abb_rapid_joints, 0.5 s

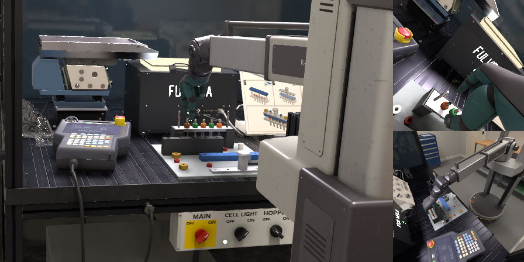R joints -9 85 259 -12 -47 13, 897 119 117, 4 -7 -100, 100 0 4, 24, tips 14 18 123, 14 79 123, 6 36 87, -9 32 78, -18 32 70. Torso joints 673. Base. Camera -886 638 509, 93 -29 -23, -28 -96 6
MoveAbsJ [-9.1,85.4,259.2,-12.0,-47.2,12.8], vmax, fine, tool0;
g_MoveTo 24.2;
Set_thumb [14.5,18.4,123.3];
Set_index [14.5,78.7,123.0];
Set_middle [6.1,36.3,87.0];
Set_ring [-8.5,31.6,78.2];
Set_little [-18.3,32.2,70.1];
Set_torso [672.7];
Set_base [0.0,0.0,0.0];

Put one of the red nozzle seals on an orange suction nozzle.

g_MoveTo 65.1;
Set_thumb [15.4,-10.1,122.2];
Set_index [15.5,103.7,118.0];
Set_middle [6.0,36.3,87.0];
Set_ring [-8.9,31.6,77.3];
Set_little [-17.5,32.7,69.8];
Set_base [0.1,0.2,0.0];
